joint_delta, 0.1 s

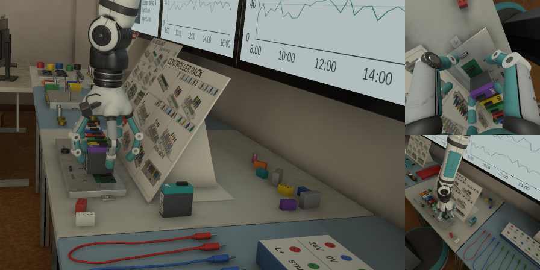R joints 43 75 122 -9 -15 -129, 263 -175 856, 0 5 -100, -8 100 5, 93, tips 0 -53 147, 51 -16 146, 34 43 147, -34 44 147, -50 -17 146. Torso joints 983. Base. Camera 124 -1185 1160, 32 92 -24, 95 -31 9

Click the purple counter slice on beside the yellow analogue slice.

R501503497498500501485t500500500i500500500m465495492r535494491l500501500 B500500500
